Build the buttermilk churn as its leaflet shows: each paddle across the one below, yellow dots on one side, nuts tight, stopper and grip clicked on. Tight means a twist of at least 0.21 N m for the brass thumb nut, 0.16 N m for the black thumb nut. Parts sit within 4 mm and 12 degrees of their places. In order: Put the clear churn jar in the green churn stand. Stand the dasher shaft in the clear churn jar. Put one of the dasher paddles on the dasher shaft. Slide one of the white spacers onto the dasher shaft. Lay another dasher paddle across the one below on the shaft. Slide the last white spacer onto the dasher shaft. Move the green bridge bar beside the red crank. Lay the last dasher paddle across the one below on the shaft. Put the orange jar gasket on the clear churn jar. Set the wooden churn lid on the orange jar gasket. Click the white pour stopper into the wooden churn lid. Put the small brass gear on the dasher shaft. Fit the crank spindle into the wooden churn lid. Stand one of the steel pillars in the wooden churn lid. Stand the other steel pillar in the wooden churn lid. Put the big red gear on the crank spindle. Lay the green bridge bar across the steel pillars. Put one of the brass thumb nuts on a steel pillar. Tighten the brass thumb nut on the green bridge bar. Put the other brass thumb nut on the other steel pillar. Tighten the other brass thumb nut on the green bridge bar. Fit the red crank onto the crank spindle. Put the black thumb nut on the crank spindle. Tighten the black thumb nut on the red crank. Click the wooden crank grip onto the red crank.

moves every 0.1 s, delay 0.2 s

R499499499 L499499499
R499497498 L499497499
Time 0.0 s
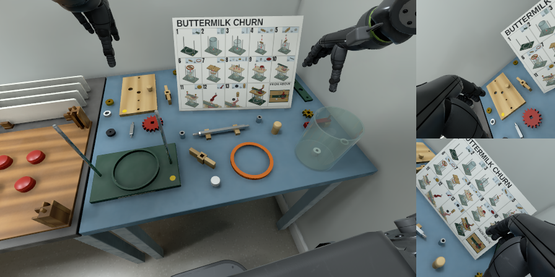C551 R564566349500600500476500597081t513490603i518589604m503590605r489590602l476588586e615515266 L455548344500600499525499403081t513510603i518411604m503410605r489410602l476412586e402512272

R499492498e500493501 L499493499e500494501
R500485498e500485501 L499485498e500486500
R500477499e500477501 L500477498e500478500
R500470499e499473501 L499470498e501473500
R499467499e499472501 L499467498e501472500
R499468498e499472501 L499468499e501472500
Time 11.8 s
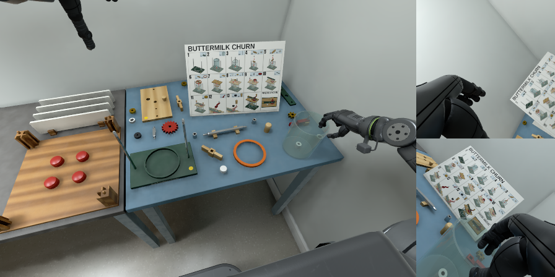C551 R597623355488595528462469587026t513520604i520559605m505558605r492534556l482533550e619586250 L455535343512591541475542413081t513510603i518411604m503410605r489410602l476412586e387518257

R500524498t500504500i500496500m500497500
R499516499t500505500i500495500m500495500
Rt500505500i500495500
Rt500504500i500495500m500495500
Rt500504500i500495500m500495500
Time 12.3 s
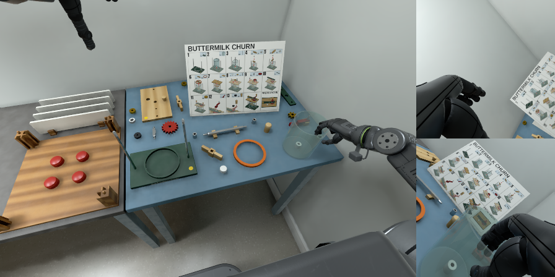C551 R597632355488595528462469587017t513524604i520555605m505554605r492534556l482533550e617589250 L455535343512591541475542413081t513510603i518411604m503410605r489410602l476412586e387517257

Rt500504500i500495500m500495500
Rt500504500i500494500m500495500
Rt500504500i500494500m500495500
Rt500504500i500494500m500495500
Rt500505500i500495500m500495500
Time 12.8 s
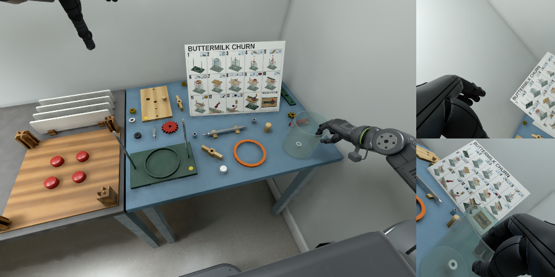C551 R597632355488595528462469587004t513530605i520547606m505547605r492534556l482533550e617589250 L455535343512591541475542413081t513510603i518411604m503410605r489410602l476412586e387518257

Rt500501499i500498499m500499499
Rt501513495i498493496m499494496r500500498l501500499
Rt503524488i496488493m499490493l501500498
Rt504529485i496486493m499486492r500500497
Rm499487492l501500498
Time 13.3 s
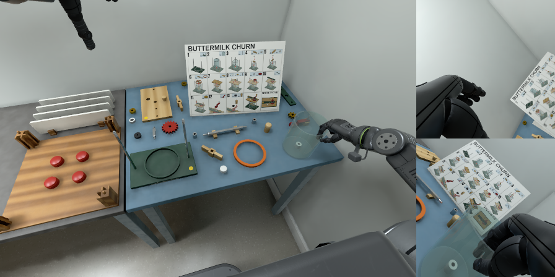C551 R597632355488595528462469587000t513533604i519543605m505544605r492534554l482533549e617589250 L455535343512591540475542413081t513510603i518411604m503410605r489410602l476412586e387517257

Rt504526486r500500498l500500498
R499497499r500500498
R499492499r500500498l500500498e503494501
R499486499
R500478498r500500498l500501498
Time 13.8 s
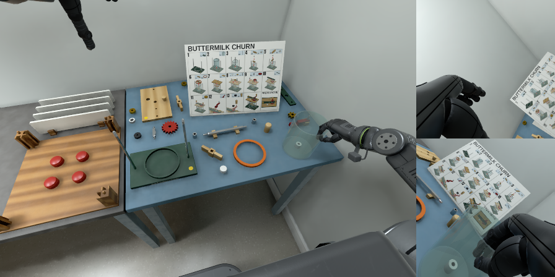C551 R597632355488595528462469587000t513534603i521543605m506544605r492533551l482533547e617589250 L455535343512591541475542413081t513510603i518411604m503410605r489410602l476412586e387517256

R500474498
R499478498
Rm497485491r500501498l500501498
hold
hold
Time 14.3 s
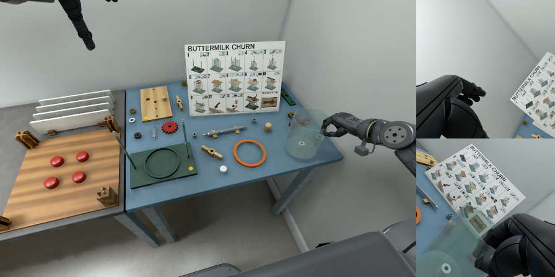C551 R597625355488595528462469587000t512534603i521543605m507545605r492533549l482534545e619586249 L455535343512591541475542413081t513510603i518411604m503410605r489410602l476412586e387518257

hold
Rt505526486m497484490r500501499e494511500
Re484529500
Re472545502
R499498499501500501500e463553506
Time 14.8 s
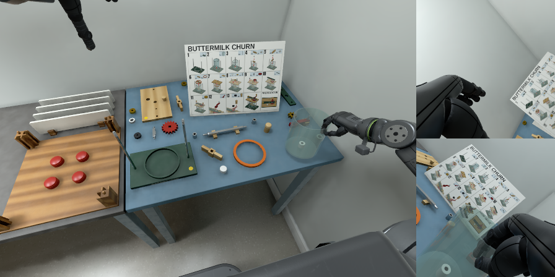C551 R597624355488595528462470587000t512534603i521543605m506545605r492535547l482535543e617589249 L455535343512591541475542413081t513510603i518411604m503410605r489410602l476412586e387518256

Re458553512
R499498499e454549517
Re455542519
Rt506525487r499501500
Re483513509
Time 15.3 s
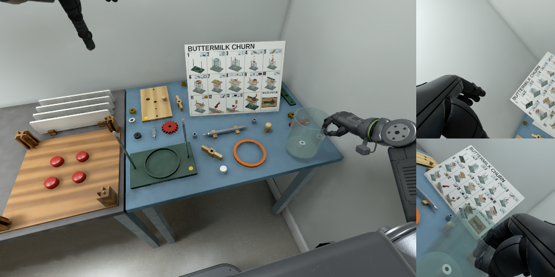C551 R598624355487595528462469587000t512534603i521543605m506545605r492535547l482535543e600610253 L455535343512591540475542413081t513510603i518411604m503410605r489410602l476412586e387518256

hold
hold
hold
hold
R492481499500499500500e515488500
R484464499499498500500e519484504
